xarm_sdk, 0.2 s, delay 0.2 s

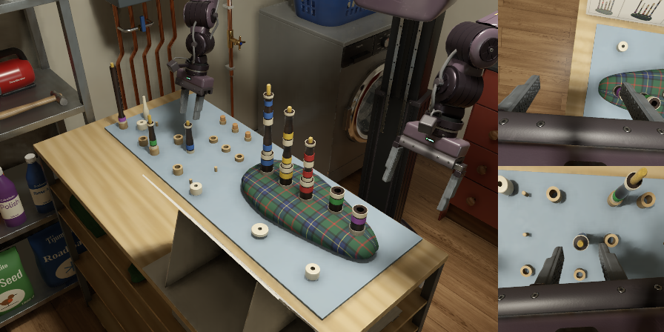R 493 -421 146, 30 -2 -96, -6 -100 0, 47. L 611 300 290, 34 -5 -94, -15 -99 -1, 110. Base. Camera 1389 499 903, -63 -49 -60, -61 79 0
right.set_servo_cartesian([493.1, -421.4, 145.9, -179.9, -17.2, -3.7])
right.set_gripper_position(364)
left.set_servo_cartesian([611.2, 300.4, 290.0, -179.7, -20.0, -9.0])
left.set_gripper_position(850)
base.move(0.0, 0.0, 0.0)

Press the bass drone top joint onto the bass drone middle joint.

right.set_servo_cartesian([500.8, -420.8, 118.7, -179.9, -17.2, -3.7])
left.set_servo_cartesian([610.8, 300.3, 290.2, -179.8, -20.0, -9.0])
base.move(0.0, -0.1, 0.0)
